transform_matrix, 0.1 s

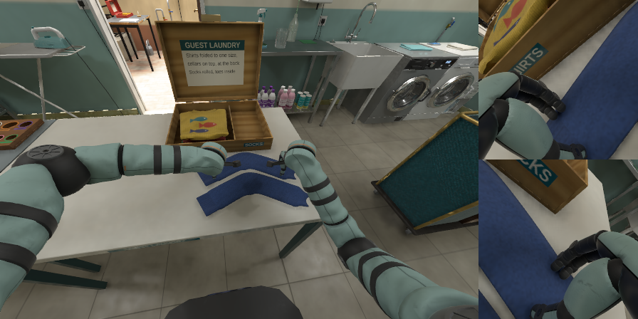R 550 -256 815, 0 0 -100, 95 -31 0, 41, tips 13 13 104, 18 66 105, 3 67 105. L 568 21 817, 0 0 -100, -97 -24 0, 41, tips 13 -13 104, 18 -66 105, 3 -67 105. Base. Head -9 37. Camera 176 -14 1313, 66 -12 -74, -15 -99 3
right matrix: 0.312 0.950 0.003 0.550 0.950 -0.312 0.003 -0.256 0.004 0.002 -1.000 0.815; gripper: 0.041; thumb: 0.013 0.013 0.104; index: 0.018 0.066 0.105; middle: 0.003 0.067 0.105
left matrix: 0.241 -0.970 -0.004 0.568 -0.970 -0.241 0.004 0.021 -0.005 0.003 -1.000 0.817; gripper: 0.041; thumb: 0.013 -0.013 0.104; index: 0.018 -0.066 0.105; middle: 0.003 -0.067 0.105
base: 0.000 0.000 0.000
head: -0.151 0.650

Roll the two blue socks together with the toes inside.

right matrix: 0.311 0.951 0.004 0.549 0.951 -0.311 0.004 -0.255 0.005 0.003 -1.000 0.810; gripper: 0.042; thumb: 0.013 0.012 0.104; index: 0.018 0.067 0.105
left matrix: 0.240 -0.971 -0.002 0.568 -0.971 -0.240 0.004 0.022 -0.004 0.002 -1.000 0.812; thumb: 0.013 -0.012 0.104
head: -0.153 0.650
